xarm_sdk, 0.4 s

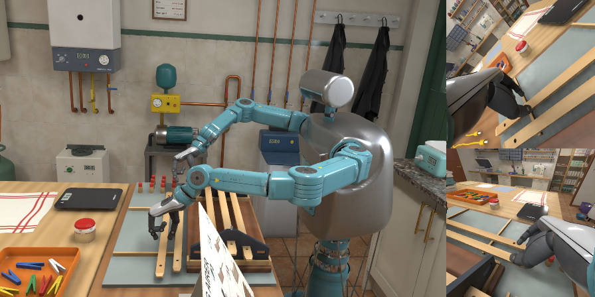R 642 -12 952, -1 60 -80, 100 1 0, 14, tips 15 27 124, 16 67 126, 6 44 74. L 690 359 929, 0 0 -100, -100 0 0, 14, tips 15 -26 124, 15 -67 126, 6 -43 74. Base. Camera 626 1317 1516, -10 -95 -31, -99 8 6
right.set_servo_cartesian([641.6, -12.4, 952.2, -179.9, -37.1, 90.6])
right.set_gripper_position(122)
right.move_thumb(14.8, 26.6, 124.0)
right.move_index(15.6, 67.0, 125.5)
right.move_middle(6.4, 43.8, 73.8)
left.set_servo_cartesian([689.9, 359.1, 928.8, 179.8, -0.1, -89.8])
left.set_gripper_position(125)
left.move_thumb(15.0, -26.2, 124.4)
left.move_index(15.3, -67.2, 125.7)
left.move_middle(6.1, -43.3, 74.5)
base.move(0.0, 0.0, 0.0)

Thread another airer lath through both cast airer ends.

right.set_servo_cartesian([690.8, -7.5, 930.5, -180.1, -30.2, 90.5])
right.set_gripper_position(126)
right.move_thumb(14.7, 26.7, 124.0)
right.move_index(15.5, 66.8, 125.5)
right.move_middle(6.6, 44.0, 73.2)
left.set_servo_cartesian([690.2, 358.7, 929.0, 180.0, -0.1, -89.8])
left.set_gripper_position(123)
left.move_index(15.2, -67.3, 125.7)
left.move_middle(6.0, -43.6, 74.7)
base.move(0.2, 0.0, 0.0)
